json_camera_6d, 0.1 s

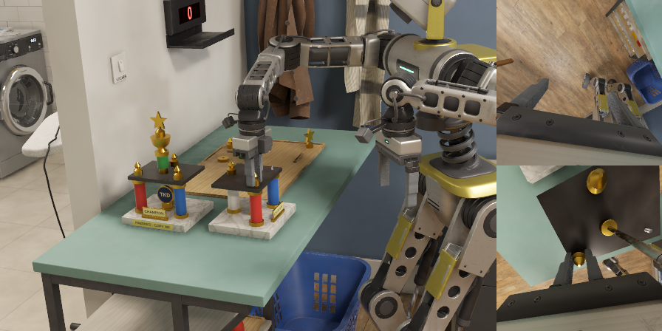R 15 34 1822, 5 94 33, 54 -31 79, 23. L 302 49 1490, 5 94 34, -26 -31 91, 110. Base. Camera 793, -5 -94 -34
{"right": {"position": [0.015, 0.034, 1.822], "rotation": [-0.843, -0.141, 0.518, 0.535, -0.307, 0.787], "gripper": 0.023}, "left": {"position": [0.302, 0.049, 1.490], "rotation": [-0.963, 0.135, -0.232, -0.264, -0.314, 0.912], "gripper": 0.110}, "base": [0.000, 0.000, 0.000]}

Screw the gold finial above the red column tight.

{"right": {"position": [0.015, 0.035, 1.823], "rotation": [-0.527, -0.262, 0.808, 0.848, -0.215, 0.484], "gripper": 0.000}, "left": {"position": [0.302, 0.049, 1.490], "rotation": [-0.963, 0.135, -0.232, -0.264, -0.314, 0.912], "gripper": 0.110}, "base": [0.000, 0.000, 0.000]}
